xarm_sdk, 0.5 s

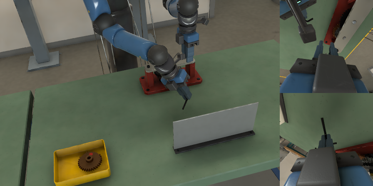R 559 -36 57, 26 40 -88, -80 -43 -43, 6. L 458 44 156, 1 0 -100, -99 15 -1, 24. Base. Camera 1276 -585 807, -70 34 -63, 50 86 -10
right.set_servo_cartesian([559.1, -35.5, 57.1, -154.1, 12.0, -56.0])
right.set_gripper_position(54)
left.set_servo_cartesian([458.2, 43.8, 156.2, -179.4, 0.1, -98.5])
left.set_gripper_position(216)
base.move(0.0, 0.0, 0.0)

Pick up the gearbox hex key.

right.set_servo_cartesian([515.1, -31.0, 88.7, -109.4, 10.2, -21.2])
right.set_gripper_position(0)
left.set_servo_cartesian([497.0, 2.8, 162.7, -179.7, 0.3, -47.9])
base.move(0.0, -0.1, 0.0)
